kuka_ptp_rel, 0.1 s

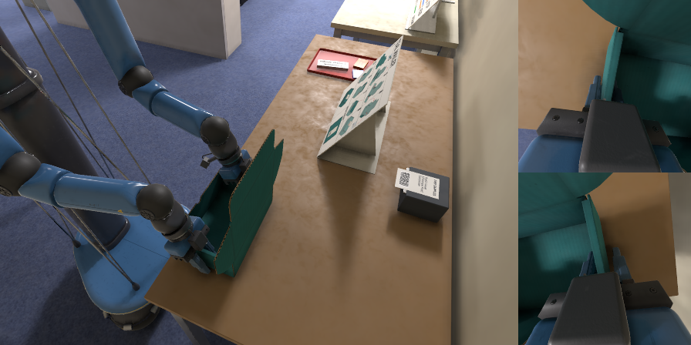R joints -12 6 88 -6 -69 15, 559 -138 825, 43 -1 -90, -3 -100 0, 30. L joints -15 8 86 -7 -69 16, 565 109 824, 43 0 -90, -1 -100 0, 16. Torso joints 736. Base. Camera 811 -391 1547, -26 60 -75, 92 40 0

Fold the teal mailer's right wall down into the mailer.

L: GRIP(30.1)
